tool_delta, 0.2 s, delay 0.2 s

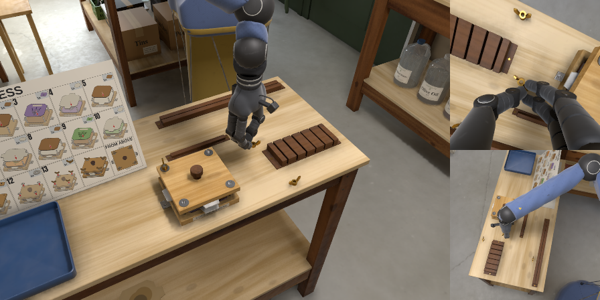R 56 692 748, 0 100 -1, -68 -1 -73, 0, tips 0 -7 176, 15 9 178, -15 4 177. Base. Camera 1626, 0 70 71, 100 0 0

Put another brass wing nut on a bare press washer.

R505591458497501530500t500507497i500494497m500494498 B500500500
